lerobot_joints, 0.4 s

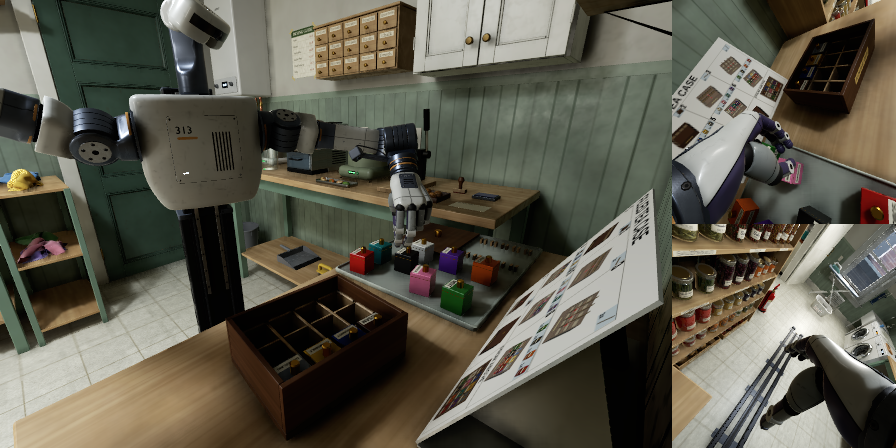R joints 146 65 -117 115 -97 114 -79, 444 -392 355, 0 0 -100, 42 -91 0, 96, tips 15 -12 123, 21 106 124, 4 106 125, -13 107 122, -28 104 102. L joints 55 76 -54 118 76 -59 14, 504 302 130, 0 -1 -100, -89 46 0, 14, tips 15 -32 124, 23 -60 125, 6 -61 125, -10 -40 64, -21 -39 58. Torso joints 661. Base. Camera 970 -127 376, -82 48 -32, 51 86 -1
{"right_j1.pos": 145.9, "right_j2.pos": 64.6, "right_j3.pos": -117.3, "right_j4.pos": 115.2, "right_j5.pos": -96.6, "right_j6.pos": 114.1, "right_j7.pos": -78.5, "right_grip.pos": 100, "right_thumb_x.pos": 14.9, "right_thumb_y.pos": -12.0, "right_thumb_z.pos": 123.1, "right_index_x.pos": 21.1, "right_index_y.pos": 105.7, "right_index_z.pos": 124.2, "right_middle_x.pos": 4.0, "right_middle_y.pos": 106.3, "right_middle_z.pos": 125.3, "right_ring_x.pos": -12.5, "right_ring_y.pos": 106.7, "right_ring_z.pos": 121.6, "right_little_x.pos": -28.1, "right_little_y.pos": 104.4, "right_little_z.pos": 102.2, "left_j1.pos": 55.2, "left_j2.pos": 75.7, "left_j3.pos": -53.6, "left_j4.pos": 117.9, "left_j5.pos": 75.8, "left_j6.pos": -59.5, "left_j7.pos": 13.7, "left_grip.pos": 15, "left_thumb_x.pos": 15.5, "left_thumb_y.pos": -31.6, "left_thumb_z.pos": 123.7, "left_index_x.pos": 23.5, "left_index_y.pos": -60.3, "left_index_z.pos": 124.6, "left_middle_x.pos": 5.9, "left_middle_y.pos": -61.0, "left_middle_z.pos": 124.7, "left_ring_x.pos": -9.8, "left_ring_y.pos": -40.2, "left_ring_z.pos": 64.1, "left_little_x.pos": -21.0, "left_little_y.pos": -39.1, "left_little_z.pos": 57.9, "t1.pos": 661.0, "forward.pos": 0.0, "left.pos": 0.0, "turn_left.pos": 0.0}

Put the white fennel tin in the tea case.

{"right_j1.pos": 145.9, "right_j2.pos": 64.6, "right_j3.pos": -117.3, "right_j4.pos": 115.2, "right_j5.pos": -96.6, "right_j6.pos": 114.1, "right_j7.pos": -78.5, "right_grip.pos": 100, "right_thumb_x.pos": 14.9, "right_thumb_y.pos": -12.0, "right_thumb_z.pos": 123.1, "right_index_x.pos": 21.1, "right_index_y.pos": 105.6, "right_index_z.pos": 124.2, "right_middle_x.pos": 3.9, "right_middle_y.pos": 106.3, "right_middle_z.pos": 125.3, "right_ring_x.pos": -12.6, "right_ring_y.pos": 106.7, "right_ring_z.pos": 121.6, "right_little_x.pos": -28.1, "right_little_y.pos": 104.3, "right_little_z.pos": 102.2, "left_j1.pos": 48.7, "left_j2.pos": 94.9, "left_j3.pos": -54.5, "left_j4.pos": 118.4, "left_j5.pos": 88.4, "left_j6.pos": -46.5, "left_j7.pos": 3.0, "left_grip.pos": 17, "left_thumb_x.pos": 15.4, "left_thumb_y.pos": -30.6, "left_thumb_z.pos": 124.4, "left_index_x.pos": 23.5, "left_index_y.pos": -62.5, "left_index_z.pos": 125.2, "left_middle_x.pos": 5.9, "left_middle_y.pos": -63.0, "left_middle_z.pos": 124.9, "left_ring_x.pos": -9.8, "left_ring_y.pos": -40.2, "left_ring_z.pos": 66.4, "left_little_x.pos": -20.8, "left_little_y.pos": -39.1, "left_little_z.pos": 59.5, "t1.pos": 661.0, "forward.pos": 0.0, "left.pos": -0.1, "turn_left.pos": 0.0}
